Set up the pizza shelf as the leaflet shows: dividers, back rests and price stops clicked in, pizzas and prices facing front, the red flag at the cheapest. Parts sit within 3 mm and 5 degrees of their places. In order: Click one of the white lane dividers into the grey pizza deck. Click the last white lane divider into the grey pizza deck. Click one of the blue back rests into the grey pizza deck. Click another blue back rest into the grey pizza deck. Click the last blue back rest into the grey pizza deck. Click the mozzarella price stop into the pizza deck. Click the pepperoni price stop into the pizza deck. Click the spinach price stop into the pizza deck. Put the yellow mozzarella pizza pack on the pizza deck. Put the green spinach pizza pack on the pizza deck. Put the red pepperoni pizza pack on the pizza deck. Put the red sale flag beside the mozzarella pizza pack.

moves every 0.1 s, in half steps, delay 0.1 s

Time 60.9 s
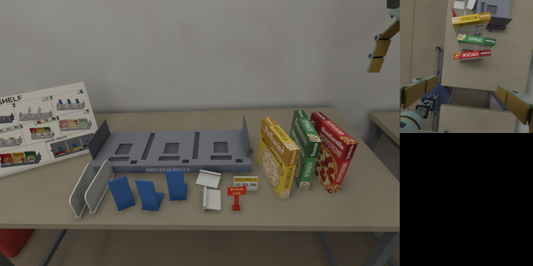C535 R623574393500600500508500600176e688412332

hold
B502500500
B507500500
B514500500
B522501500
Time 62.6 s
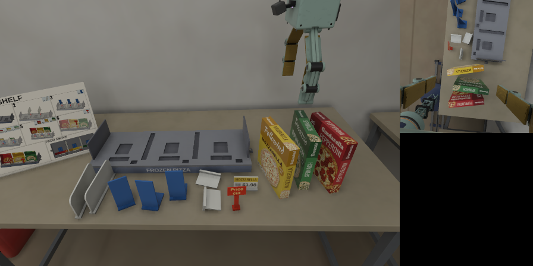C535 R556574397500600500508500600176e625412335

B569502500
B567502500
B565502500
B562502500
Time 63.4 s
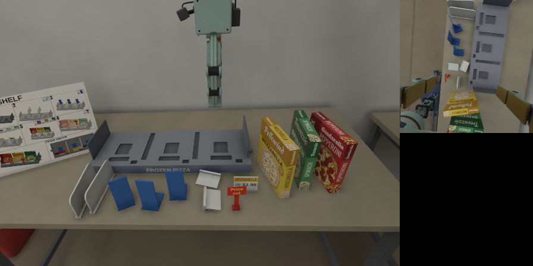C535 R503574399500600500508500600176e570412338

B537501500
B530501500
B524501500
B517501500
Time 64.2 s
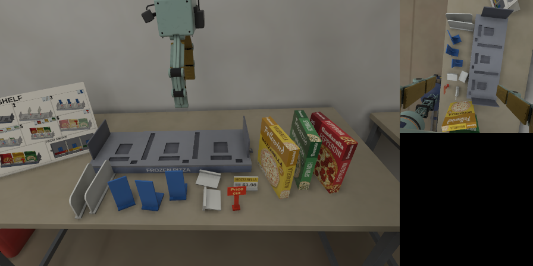C535 R485574400500600500508500600176e549412339

hold
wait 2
R500502500
R500512500e500512500
R500528500e500528500
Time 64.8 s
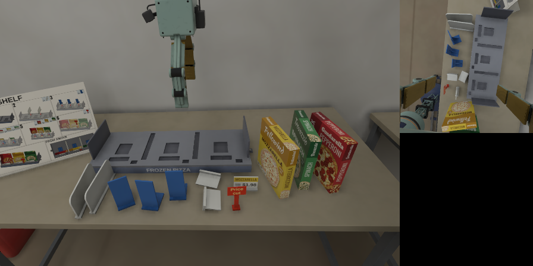C535 R485574400500600500508500600176e550412339

R500542500e500542500
R500552500e497548502
R500554500e497548502
R500550500e497546502
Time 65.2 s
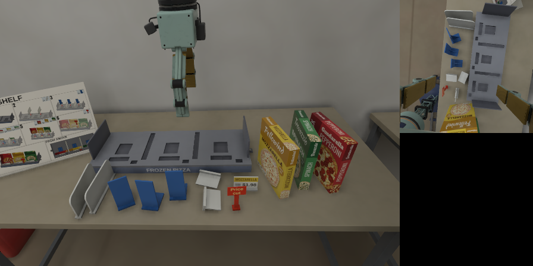C535 R485584400500600500508500600176e549422339

R500542500e500542500
R500540500e502540499
R500542500e500542500
R500540500e502540499
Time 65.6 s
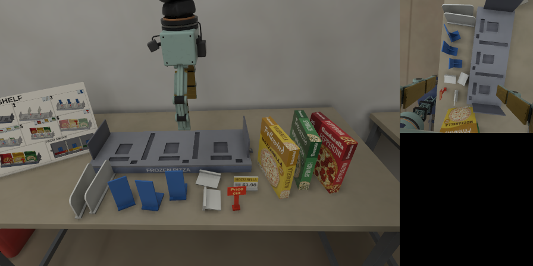C535 R485592400500600500508500600176e549429340

R500540500e502540499
R500542500e500542500
R500538500e502540499
R500524500e505534494
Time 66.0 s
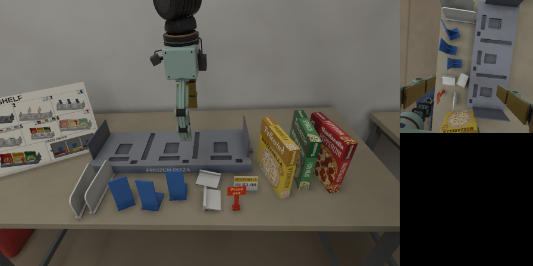C535 R485602400500600500508500600176e549440339

hold
R500502500
hold
hold
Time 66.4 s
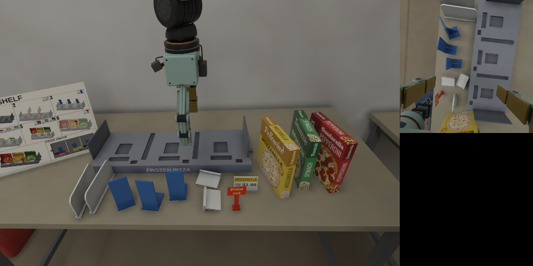C535 R485604400500600500508500600176e550442339

hold
R489504498500502500460
R472508495500504500460
R444516490500516500460
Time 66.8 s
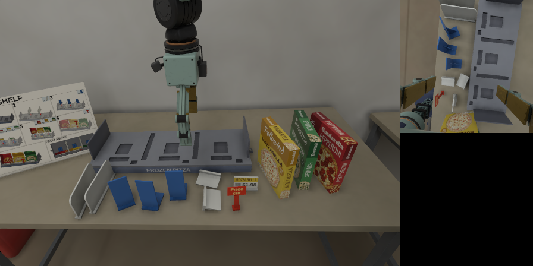C535 R483604400500600500509500600176e548443339

R422524486500532500460
R405530483500550500460
R400530482500562500460
R395530482501566502460
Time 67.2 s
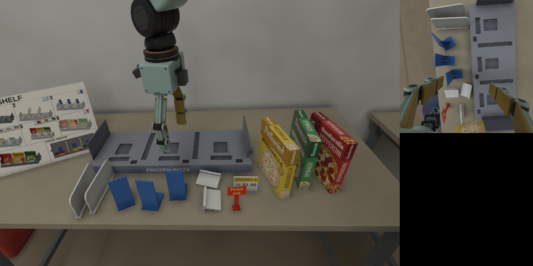C535 R469609397501600500530500595133e538449340

R394530481502568503460
R394530481501568504460
R394530481501568504460
R395532482501568504460
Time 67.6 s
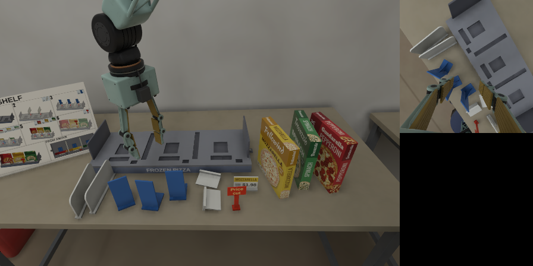C535 R444615393502600500577499564068e520462340

R395532482502568503461
R395532482502568503500
R395532482501566504500
R401528483501556504500
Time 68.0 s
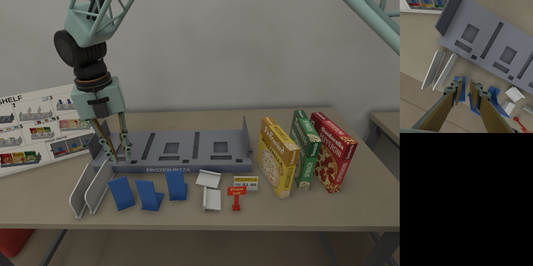C535 R422622389502600500598498519022e505477339

R412526485501542504500
R436520488502524506500
R459512494
R482502498501502504500
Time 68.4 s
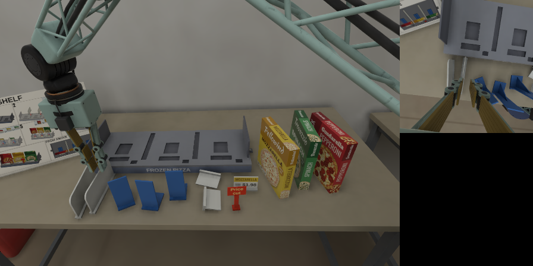C535 R406627386502600500600498492022e496487338

hold
R501502502
hold
R500502500
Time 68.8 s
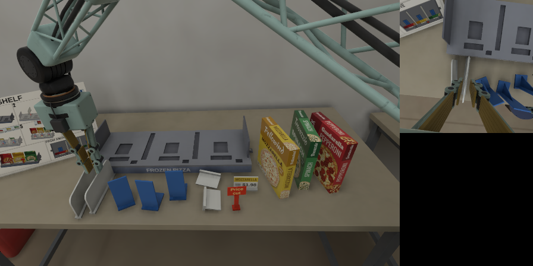C535 R404627386501600500600499492022e496487338

R500512500501500502500
R498528501
R498556501501498502500
R498578501499498503500
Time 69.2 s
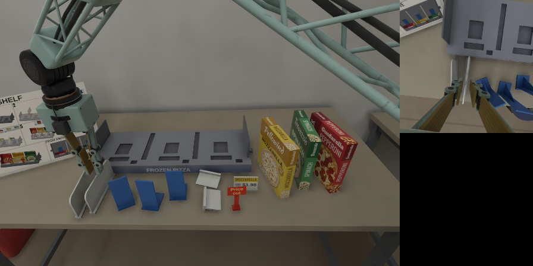C535 R404630386500600500600500492022e496488338

R500584500
R500574500
R500554500
R500534500
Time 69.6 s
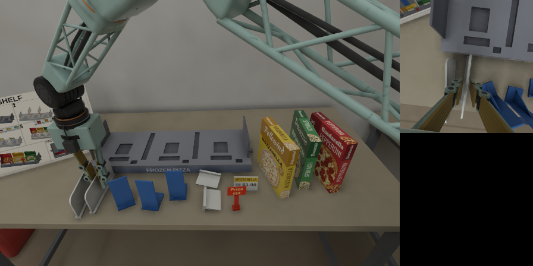C535 R404648386499600500600501493022e491497341

R500516500
hold
R500498500
hold
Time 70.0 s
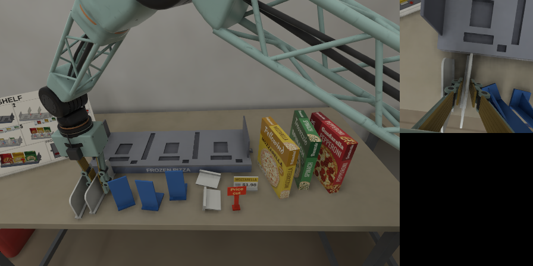C535 R404651386499600500600501493022e490498341

R500500500500500500478
hold
hold
hold
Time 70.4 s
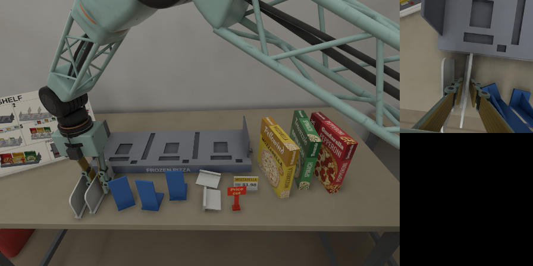C535 R404651386499600500600501493014e490498341

hold
hold
R500496500
R500486500
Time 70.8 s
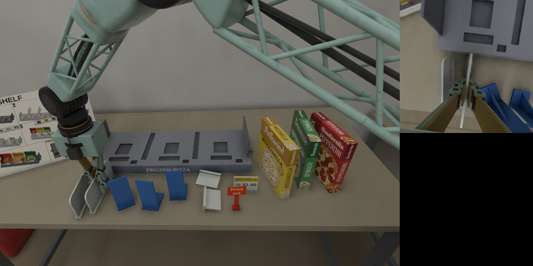C535 R404651386499600500600501493003e490498341

R500470500
R501444502
R503422505
R512410518
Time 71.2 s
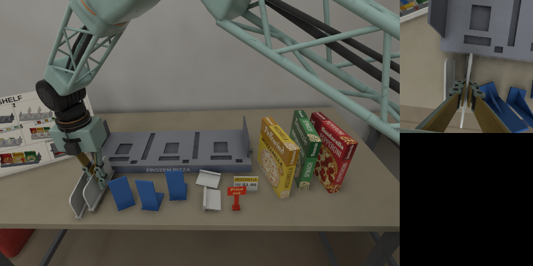C535 R404642386498600500600502493003e494492340

R521414537
R535442561499500498500
R547474579
R554504589
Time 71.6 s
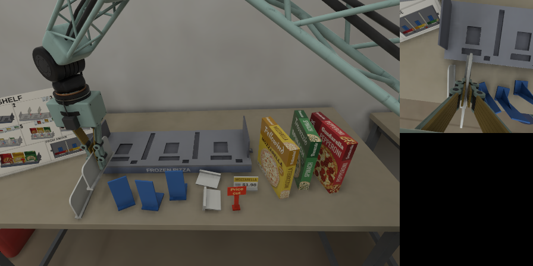C535 R410627396499600500600501493003e501485345

R554518592501498497500
R554524592
R554526592
R555524591
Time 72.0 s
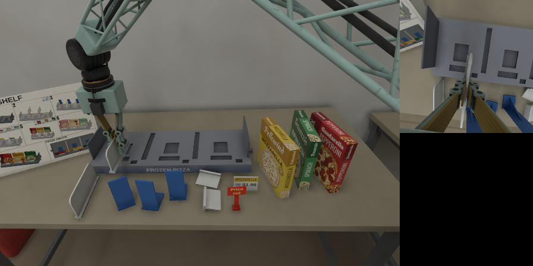C535 R420630413500600499600500494003e505488354

R554522589
R550520582502498499500
R544520574
R533516555
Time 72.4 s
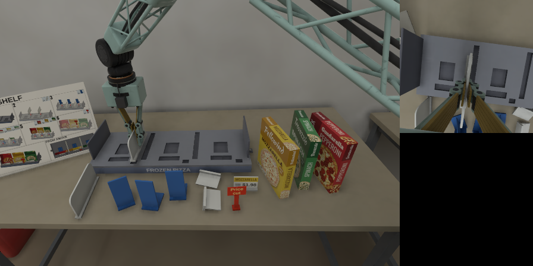C535 R432635433500600499600500495003e511494368

R521508534
R509500516
hold
R499500498
